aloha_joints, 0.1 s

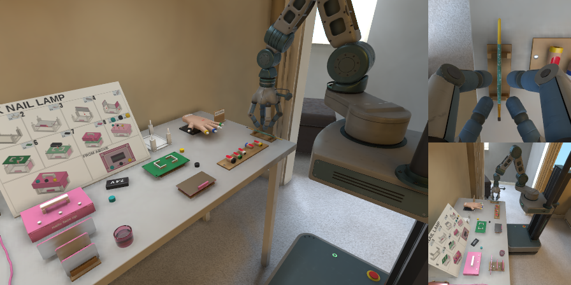R joints 44 -47 19 136 0 25 -38, 448 -101 63, 0 0 -100, 76 65 0, 33, tips 0 -26 157, 26 0 157, 0 26 157, -26 0 157. Torso joints 581. Base. Camera -12 731 468, 59 -66 -46, -75 -66 -3
[0.775, -0.825, 0.325, 2.381, -0.004, 0.439, -0.662, 0.21, 0.000, -0.026, 0.157, 0.026, 0.000, 0.157, 0.000, 0.026, 0.157, -0.026, 0.000, 0.157, 0.581, 0.000, 0.000, 0.000]

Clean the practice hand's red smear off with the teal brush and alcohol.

[0.770, -0.820, 0.401, 2.380, -0.004, 0.364, -0.663, 0.21, 0.000, -0.027, 0.158, 0.026, 0.000, 0.157, 0.000, 0.026, 0.157, -0.026, 0.000, 0.157, 0.581, 0.000, 0.000, -0.001]
